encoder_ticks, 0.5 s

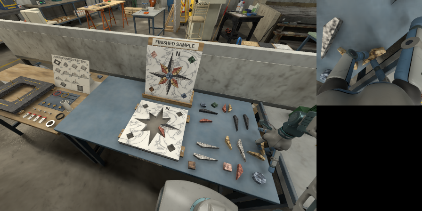R joints 86 -69 33 95 0 52 74, 473 -290 25, 0 0 -100, -1 -100 0, 12, tips 0 -14 158, 124 0 139, 0 18 158, -124 0 138. Torso joints 561. Base. Camera 16 187 693, 65 21 -73, 30 -95 0
3025,1268,2419,3132,2044,2640,2887,12,0,-14,158,124,0,139,0,18,158,-124,0,138,561,0,0,2048

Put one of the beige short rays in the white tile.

3024,1270,2411,3131,2044,2650,2887,0,0,-5,153,112,0,148,0,3,150,-112,0,148,561,0,0,2048
